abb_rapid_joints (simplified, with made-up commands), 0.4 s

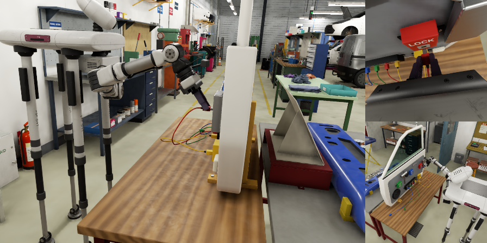R joints 78 105 -73 67 -79 76 -6, 803 -412 314, 58 -1 -82, -2 -100 0, 19. Torso joints 501. Base. Camera 911 -1401 546, -18 94 -28, 98 20 4
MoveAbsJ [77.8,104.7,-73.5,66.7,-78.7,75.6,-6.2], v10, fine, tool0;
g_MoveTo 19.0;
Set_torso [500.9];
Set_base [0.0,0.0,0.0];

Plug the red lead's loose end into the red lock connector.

MoveAbsJ [75.8,104.8,-73.9,64.2,-79.0,75.6,-6.9], v30, fine, tool0;
g_MoveTo 0.0;
Set_base [-0.1,0.0,0.0];
